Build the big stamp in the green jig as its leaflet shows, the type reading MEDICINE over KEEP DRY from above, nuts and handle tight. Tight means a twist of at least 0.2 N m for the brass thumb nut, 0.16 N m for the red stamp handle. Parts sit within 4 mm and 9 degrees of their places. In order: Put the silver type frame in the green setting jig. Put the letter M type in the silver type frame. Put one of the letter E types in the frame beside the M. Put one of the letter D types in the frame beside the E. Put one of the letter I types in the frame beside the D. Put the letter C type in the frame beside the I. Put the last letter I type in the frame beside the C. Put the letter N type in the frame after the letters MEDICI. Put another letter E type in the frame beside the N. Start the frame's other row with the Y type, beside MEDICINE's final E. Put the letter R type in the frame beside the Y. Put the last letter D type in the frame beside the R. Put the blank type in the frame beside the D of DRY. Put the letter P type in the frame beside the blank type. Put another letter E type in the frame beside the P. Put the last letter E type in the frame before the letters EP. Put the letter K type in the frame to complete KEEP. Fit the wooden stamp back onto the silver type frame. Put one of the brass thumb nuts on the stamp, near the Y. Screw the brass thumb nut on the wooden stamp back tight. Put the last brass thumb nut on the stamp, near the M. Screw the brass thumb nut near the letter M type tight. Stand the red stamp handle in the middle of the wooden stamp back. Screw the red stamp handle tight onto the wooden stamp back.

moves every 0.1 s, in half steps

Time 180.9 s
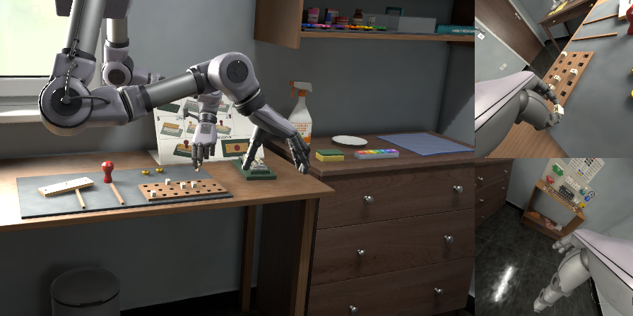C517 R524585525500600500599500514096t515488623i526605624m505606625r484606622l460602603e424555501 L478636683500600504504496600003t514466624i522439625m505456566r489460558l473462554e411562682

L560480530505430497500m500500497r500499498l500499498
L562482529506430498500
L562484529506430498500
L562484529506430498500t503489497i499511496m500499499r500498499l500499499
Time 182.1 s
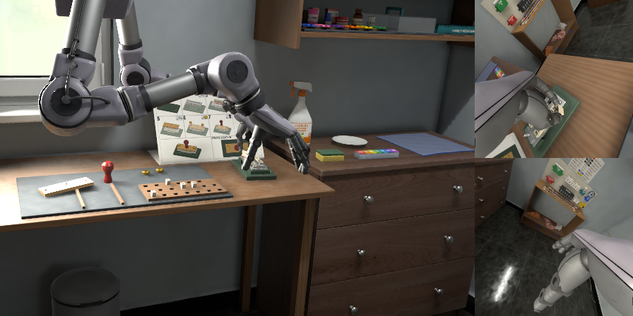C517 R524585525500600500599500514096t515488623i526605624m505606625r484606622l460602603e424555501 L517628703483598504402483503004t514466624i522439625m505455563r488457555l472460551e427564676

L560498530503432505500
L557508529502436506500
L552520528502442506500
L535526517502460503500
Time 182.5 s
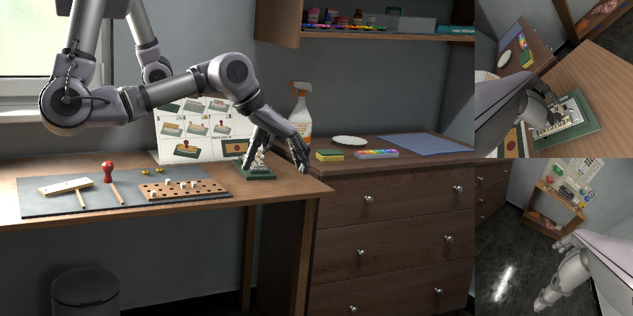C517 R525585525500600500599500514096t515488623i526605624m505606625r484606622l460602603e423555501 L529630710478597495412478457004t514466624i522439625m505455563r488457555l472460551e445561672

L516526506503480501500
L506518501
hold
hold
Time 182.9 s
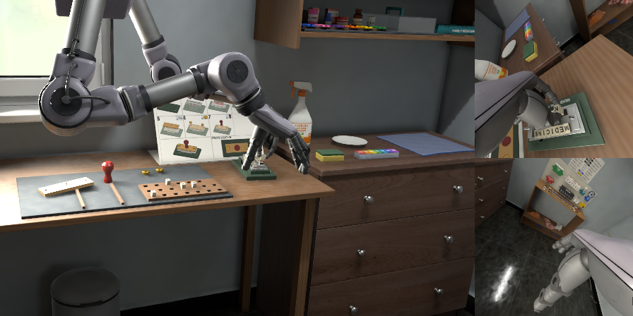C517 R524585525500600500599500514096t515488623i526605624m505606625r484606622l460602603e424555501 L532633710478597494417478449004t514466624i522439625m505455563r488457555l472460551e449559671

L500500500
L500502500
L500512500
L501520502
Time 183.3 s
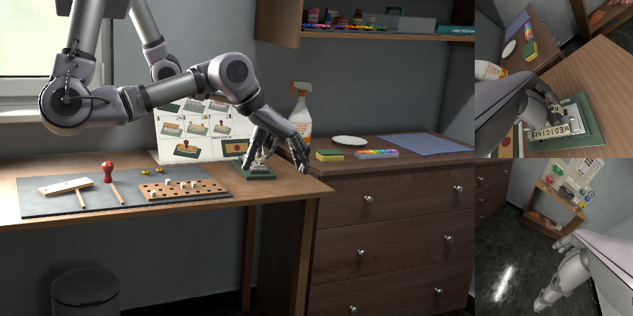C517 R524585525500600500599500514096t515488623i526605624m505606625r484606622l460602603e424555501 L532634710479598494417479449004t514466624i522439625m505455563r488457555l472460551e450559671

L499516506
L499508510
L498510508
L499512503
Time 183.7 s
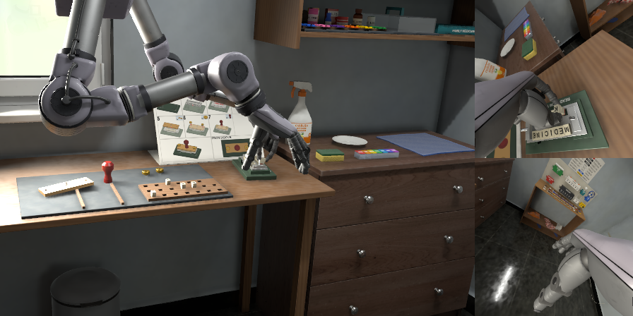C517 R524585525500600500599500514096t515488623i526605624m505606625r484606622l460602603e424555501 L532637712479597494417479449004t515466624i522439625m505455563r488457555l472460551e451559672

L500510500
L501506502
L502502503502500496500
L504500502503500491500
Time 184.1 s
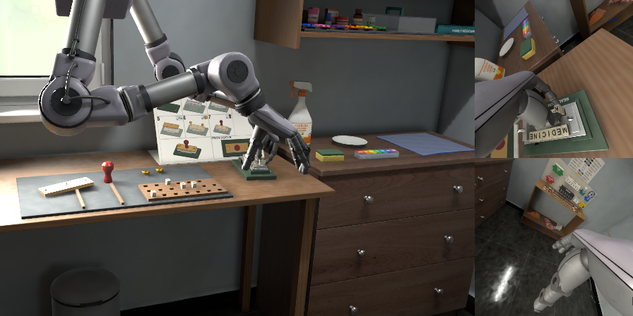C517 R524585525500600500599500514096t515488623i526605624m505606625r484606622l460602603e424555501 L532639712479598494417479449004t515467625i522439625m505455563r488457555l472460551e452558672

L497504499506500480500
L492506498507500471500
L490506499507500474500
L493506500504500481500
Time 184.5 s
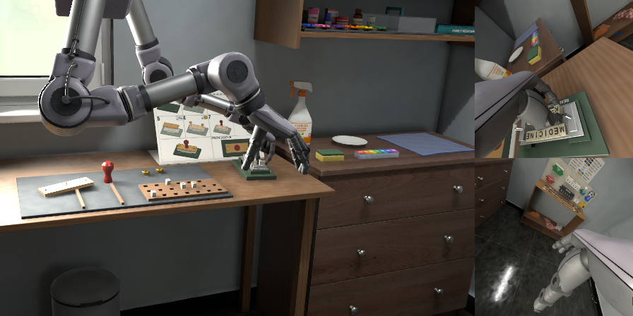C517 R524585525500600500599500514096t515488623i526605624m505606625r484606622l460602603e424555501 L531640711496600499414496449005t515467625i522440625m505455563r488457555l472460551e442562670

hold
hold
L500500500502500499500t503487496i499509497l500499500
hold
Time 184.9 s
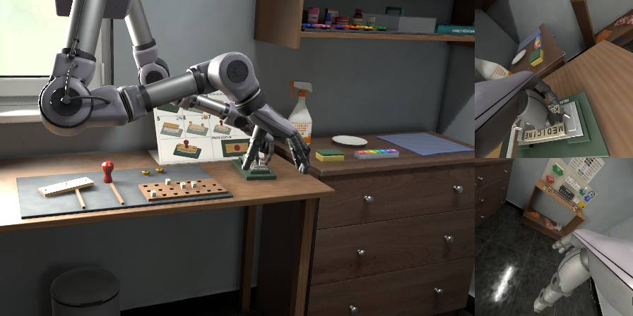C517 R524585525500600500599500514096t515488623i526605624m505606625r484606622l460602603e424555501 L531640711500600500414500449005t515467625i522440625m505455563r488457555l472460551e440563670

hold
Lt502491497i499507497
Lt501497499i500503499
L501498502t500501500i500499500
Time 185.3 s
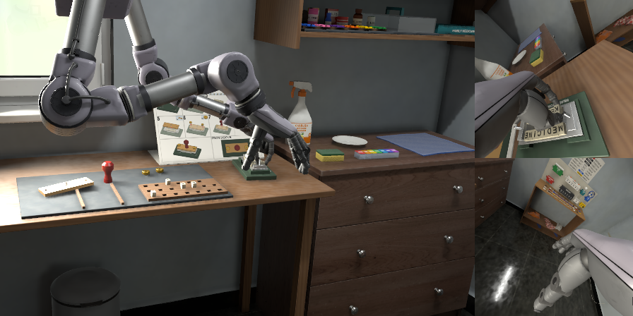C517 R524585525500600500599500514096t515488623i526605624m505606625r484606622l460602603e424555501 L531640711500600500414500449006t515468624i522439625m505455563r488457555l472460551e440563670

hold
Lt500501500
Li500499500
Lt500503500i500497500
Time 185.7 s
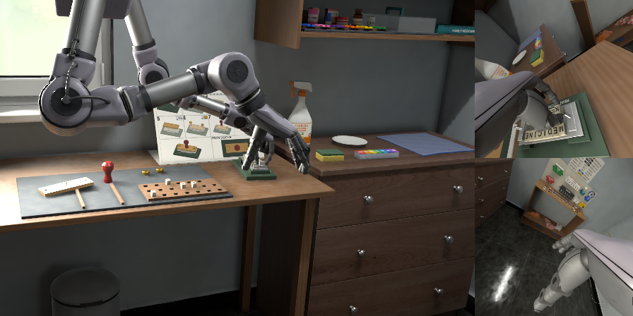C517 R524585525500600500599500514096t515488623i526605624m505606625r484606622l460602603e424555501 L531640711500600500414500449008t515469625i522437625m505455563r488457555l472460551e440563670

Lt500504500i500496500
Lt500504500m500501502r500501502l500501502
Lt500503500i500499500m500501505r500502504l500502503
Lt500503500m500501504
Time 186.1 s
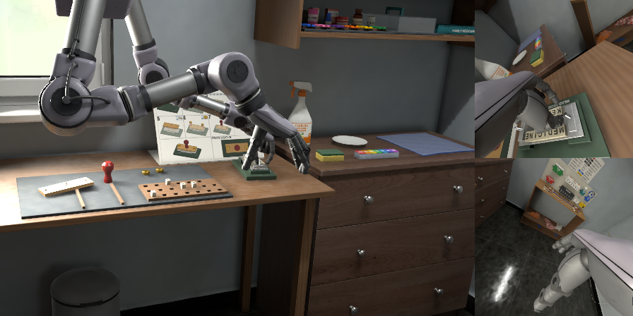C517 R525585525500600500599500514096t515488623i526605624m505606625r484606622l460602603e424555501 L531640711500600500414500449012t515472624i522434625m505456566r488458558l473461553e440563670

Lt500503500i500501500
L497498499t500503500
L497492499
L500486500
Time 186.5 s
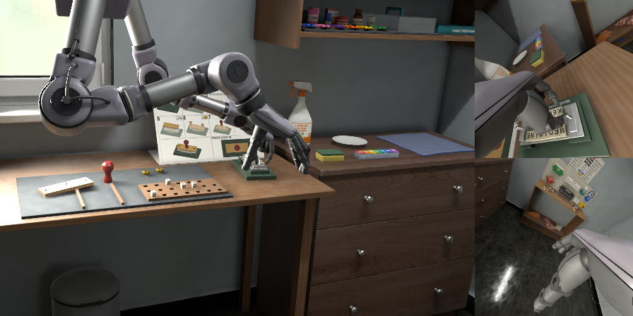C517 R524585525500600500599500514096t515488623i526605624m505606625r484606622l460602603e424555501 L531639711500600500414500449013t515474624i522435625m505456567r488459559l473461554e440563670

L500480500t500502500
L500478500t500499500m500500503r500500503l500500502
L500486500i500499500m500500505r500501504l500501504
Lm500500505r500501505l500501504
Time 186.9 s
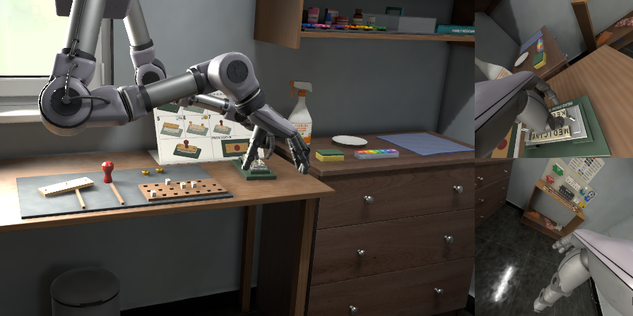C517 R524585525500600500599500514096t515488623i526605624m505606625r484606622l460602603e424555501 L531635711500600500414500449013t515474624i522435625m505457571r489459563l473462557e438563670

Lm500500504l500501503
Lr500500502l500500502
Lr500500501
Lt500504501i501494502m500500505
Lt499515502i502481503m500499521
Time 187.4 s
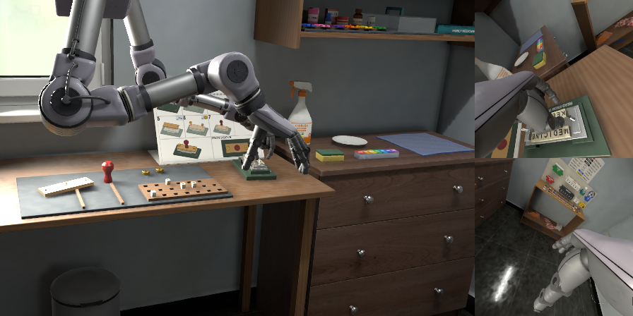C517 R524585525500600500599500514096t515488623i526605624m505606625r484606622l460602603e424555501 L531635711500600500414500449017t515476625i523430627m505457577r489460565l473462559e438563670

Lt500528501i503473501m500478542
Lt500532498i503469497m500445544
Lt500524496m500447527
Li501489497m500461507
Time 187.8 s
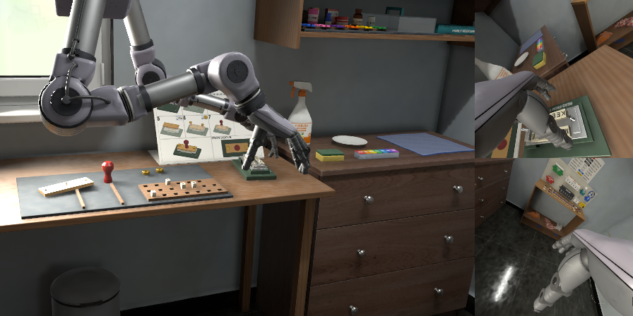C517 R524585525500600500599500514096t515488623i526605624m505606625r484606622l460602603e424555501 L531635711500600500414500449094t515509624i526396625m505406626r489460566l473462559e438563670

Lt500505499m500483500
hold
Lm500497500
hold
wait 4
